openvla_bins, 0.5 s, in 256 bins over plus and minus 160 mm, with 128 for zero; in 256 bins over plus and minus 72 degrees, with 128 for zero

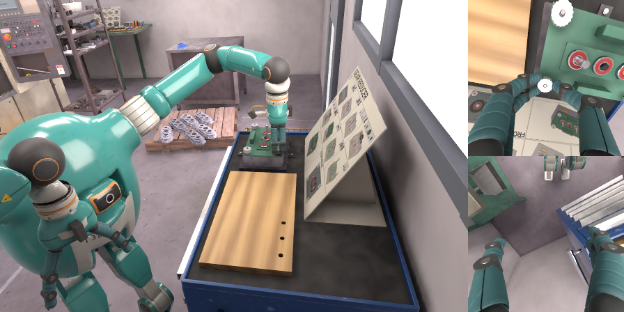R -264 208 585, 8 85 52, 59 -46 66, 126, tips 0 -75 146, 12 74 147, -12 74 147. L 131 -27 964, 8 85 52, 4 -52 85, 15, tips 0 17 146, 12 -14 147, -12 -15 146. Base. Camera 1534, -8 -85 -52

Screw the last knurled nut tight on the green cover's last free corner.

128 128 128 128 128 128 255 128 128 128 128 128 128 128 128 128 130 128 128 136 201 172 1 128 125 127 128 130 127 128 129 128 128 128 128
